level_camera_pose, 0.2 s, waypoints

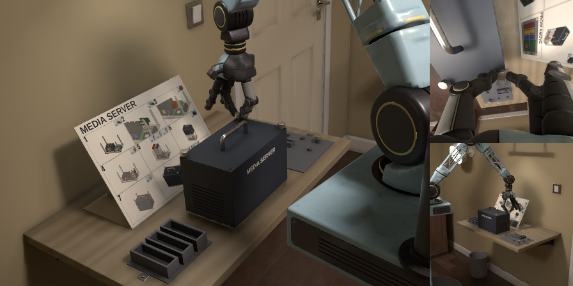R 22 595 1341, -1 100 0, -65 0 76, 15, tips 0 -19 175, 30 102 174, 0 19 178, -30 101 174. Base. Camera 796, -4 46 89, 100 8 0
R506649585499600500435500576015t500500500i500500500m500500500r500500500 B500500500

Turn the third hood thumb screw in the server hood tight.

R506649585500600500472500596000t500514494i500506496m500477491r500497501
